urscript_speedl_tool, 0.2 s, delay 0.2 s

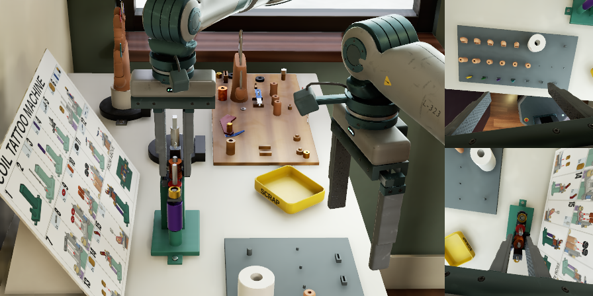R -69 640 1035, 0 100 0, -100 0 -2, 28. L 188 590 804, 0 100 0, -26 0 97, 128. Base. Camera 767, 1 50 86, 100 -1 0

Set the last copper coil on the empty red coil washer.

speedl(in_tool([-0.051, -0.011, -0.109, 0.00, 0.00, 0.00]), a=5) # right
rq_move(200) # right
speedl(in_tool([0.000, 0.000, 0.000, 0.00, 0.00, 0.00]), a=5) # left
rq_move(0) # left
set_base([0.000, 0.000, 0.00])
